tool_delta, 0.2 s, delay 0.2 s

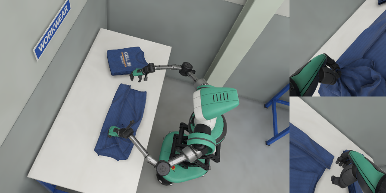R 127 1660 1174, 0 100 0, -97 0 25, 41, tips 15 19 124, 21 75 125, 4 74 125, -12 75 122, -28 77 109. L -24 1728 715, -7 100 3, 87 7 -48, 0, tips 17 -46 121, 18 -60 126, 5 -53 124, -13 -51 122, -28 -53 109. Base. Camera 2623, 10 85 52, 99 -12 0

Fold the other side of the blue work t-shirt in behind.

R500500500500500500501t500500500i500500500m500500500r500499500l500500500 L499494508502501499500t502479489i502521492m500505498l500500500 B500500500
